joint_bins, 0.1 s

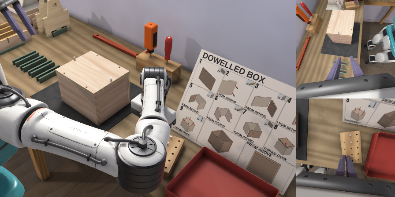R joints 78 84 -85 115 86 -84 37, 366 -414 68, -1 -1 -100, -11 -99 1, 6. L joints 126 57 -119 106 125 -68 -43, 452 190 231, 7 -43 -90, -99 -14 -1, 37. Torso joints 407. Base. Camera -192 -743 812, 65 40 -65, 54 -84 1

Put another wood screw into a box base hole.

130 128 130 129 129 125 130 0 128 128 128 128 128 128 128 73 128 128 128 128
